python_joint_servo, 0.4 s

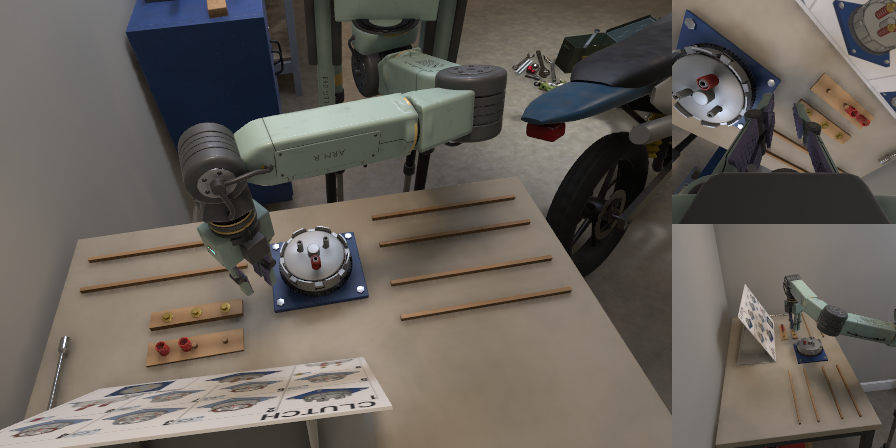R joints -25 110 86 90 69 94 64, 717 -201 105, -1 0 -100, 76 -64 -1, 24. Torso joints 619. Base. Camera 1059 -29 661, -63 -7 -77, -7 100 -4
arm.servo_j([-0.442, 1.925, 1.498, 1.574, 1.208, 1.647, 1.113])
arm.gripper.move(0.024)
torso.move(0.619)
base.move(0.000, 0.000, 0.000)

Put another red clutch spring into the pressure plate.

arm.servo_j([-0.130, 1.874, 1.599, 1.188, 1.279, 1.659, 1.203])
